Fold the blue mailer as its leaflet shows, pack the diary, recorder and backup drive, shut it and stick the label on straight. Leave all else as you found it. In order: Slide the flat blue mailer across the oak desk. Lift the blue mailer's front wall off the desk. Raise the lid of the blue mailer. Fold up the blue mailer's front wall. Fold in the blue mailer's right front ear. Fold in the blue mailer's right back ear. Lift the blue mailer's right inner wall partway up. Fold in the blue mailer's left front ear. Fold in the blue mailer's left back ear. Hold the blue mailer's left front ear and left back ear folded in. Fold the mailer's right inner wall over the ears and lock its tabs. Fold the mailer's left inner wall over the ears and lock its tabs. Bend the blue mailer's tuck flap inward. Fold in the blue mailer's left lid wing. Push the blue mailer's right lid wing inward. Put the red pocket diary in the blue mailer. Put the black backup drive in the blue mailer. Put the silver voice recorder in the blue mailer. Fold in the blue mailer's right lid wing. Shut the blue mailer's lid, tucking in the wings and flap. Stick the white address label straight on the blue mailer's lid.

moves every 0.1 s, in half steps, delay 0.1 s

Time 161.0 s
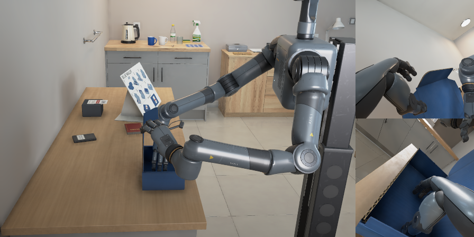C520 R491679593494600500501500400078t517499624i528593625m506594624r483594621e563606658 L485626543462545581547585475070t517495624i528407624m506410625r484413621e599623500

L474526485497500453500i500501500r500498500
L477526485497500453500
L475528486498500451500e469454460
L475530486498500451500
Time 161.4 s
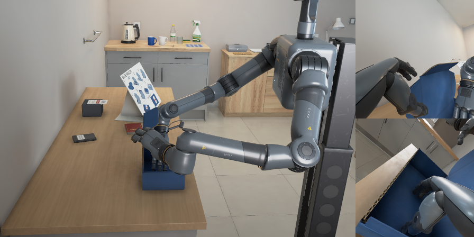C520 R491679593494600500501500400078t517499624i528593625m506594624r483594621e563606658 L481631540480556580573563474072t517498624i528409625m506409625r483409621e594615492

L478530486498500451500
Ri500503500 L481532485497500453500
Rt503503501 L484534485497500453500
L484534485498500451500
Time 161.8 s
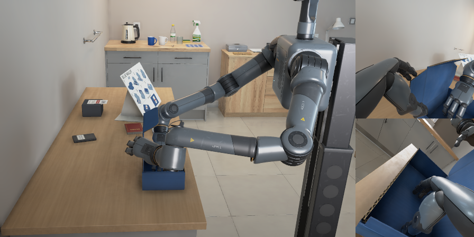C520 R491679593494600500501500400078t517499624i528593625m506594624r483594621e563606659 L479638537502560580591532473073t517498624i528409625m506409625r483409621e586606486

L484534485497500453500
L485534486497500453500
L485536486498496456500
L479532484495488463500
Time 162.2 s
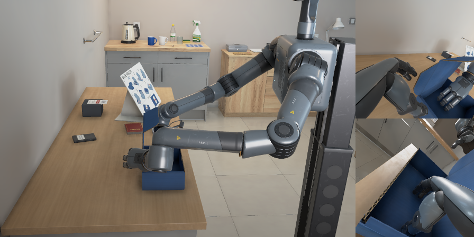C520 R491679593494600500501500400077t517500624i528593625m506594624r483594621e563606659 L477644533524557579596498473073t517498624i528409625m506409625r483409621e576601488

Ri500503499 L472528484491478470500
L464524481487468480500
L459522483484462485500e505480484
L460520484482458488500
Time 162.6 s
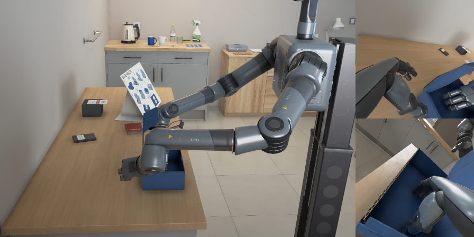C520 R491679593494600500501500400078t517499624i528594624m506594624r483594621e563606659 L473650529524555580596474489073t517498624i528409625m506409625r483409621e571598489

L462516485483460489500
L469516489488468492500
Ri500503500m500501500 L474512492492476495500
Rt502502500 L485508497495486497500
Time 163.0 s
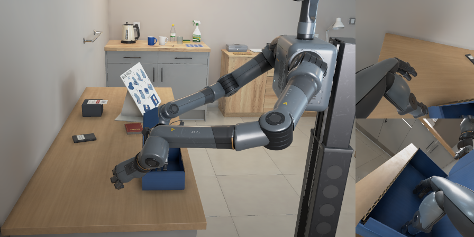C520 R491679593494600500501500400078t517499624i528594624m506594624r483594621e563606659 L465653526507563577592467519072t517498624i528409625m506409625r483409621e572594486

hold
hold
Ri500502500
hold
hold
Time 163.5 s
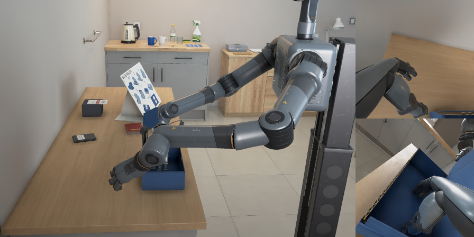C520 R491679593494600500501500400078t517499624i528594624m506594624r483594621e563606659 L464653526503565576591466526072t517498624i528409625m506409625r483409621e572594485

hold
L497504501
hold
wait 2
L490508505503500499500
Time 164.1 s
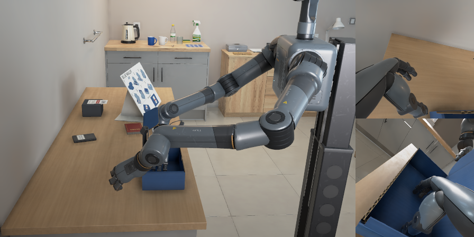C520 R491679593494600500501500400078t517499623i528594625m506594624r483594621e563606659 L464653526503565576591466526072t517498624i528409625m506409625r483409621e572594485

L484510513506498502500
L481512528515498503500
Ri500502500 L490514541521498504500
Ri500502501 L510512543523500505500
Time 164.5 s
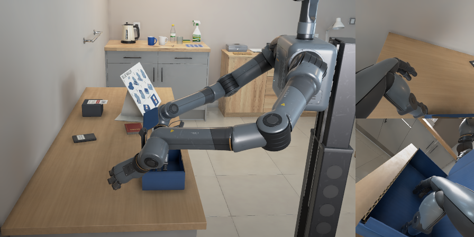C520 R491679593494600500501500400078t517499623i528594625m506595624r483594621e563606659 L462654530501559581591466524072t517498624i528409625m506409625r483409621e571596487

L531510537520502506500
L547508531515502503500t500501500
L551506531512500500500
L542506542509500501500t500505500
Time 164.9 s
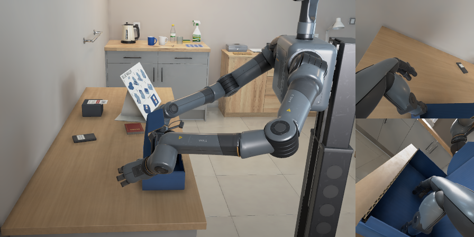C520 R491679593494600499501499400078t517499623i528593626m506595624r483594621e563606659 L468655537500549587592466519069t517494624i528409625m506409625r483409621e577601486

Ri500503499 L529506555509502501500e518504495
Rt501503501 L507506562509502501500t500509499
L491506561509500501500t501508499
Ri500503499 L483506548506500499500
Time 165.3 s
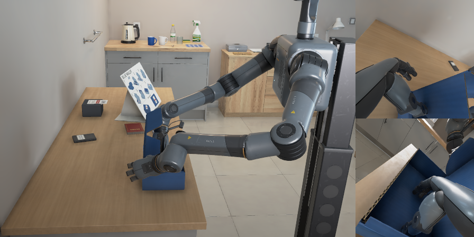C520 R491679593494600500501500400078t517499624i528593625m506595624r483594621e563606658 L475655549500542591593467516073t516499624i528409625m506409625r483409621e582602485

L482504527503500499500
L494504494503500499500t502501500
Ri500503499 L508502462t502499500
L517500434
